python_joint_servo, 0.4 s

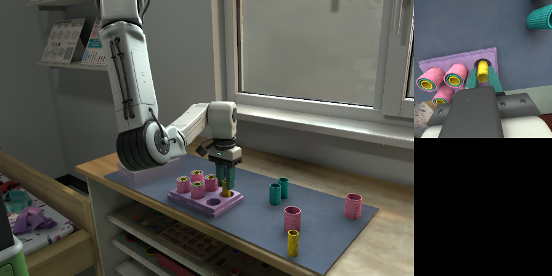R joints -53 -31 36 120 17 -94 22, 584 -87 71, 0 0 -100, 0 -100 0, 25. Torso joints 599. Base. Camera -179 -735 549, 69 65 -31, 67 -74 -5
arm.servo_j([-0.926, -0.536, 0.626, 2.100, 0.303, -1.648, 0.390])
arm.gripper.move(0.025)
torso.move(0.599)
base.move(0.000, 0.000, 0.000)

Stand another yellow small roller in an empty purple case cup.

arm.servo_j([-0.926, -0.534, 0.622, 2.085, 0.300, -1.634, 0.388])
arm.gripper.move(0.040)
